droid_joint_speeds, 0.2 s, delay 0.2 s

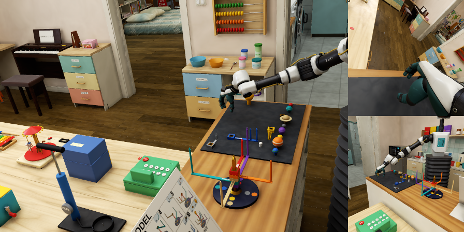R joints -3 58 75 23 -64 72, 345 -720 73, 0 0 -100, 29 -96 0, 51, tips 15 14 124, 23 80 126, 6 79 125, -10 40 66, -21 39 60. Torso joints 443. Base. Camera 929 763 894, -17 -87 -46, -96 25 -13

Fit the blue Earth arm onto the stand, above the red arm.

[-0.19, 0.18, 0.11, 0.61, 0.63, -1.07, 0.47, 0.000, 0.000, 0.000, 0.000, 0.000, 0.000, 0.000, 0.000, 0.000, 0.000, 0.000, 0.000, 0.000, 0.000, 0.000, 0.000, 0.000, 0.000, 0.00]
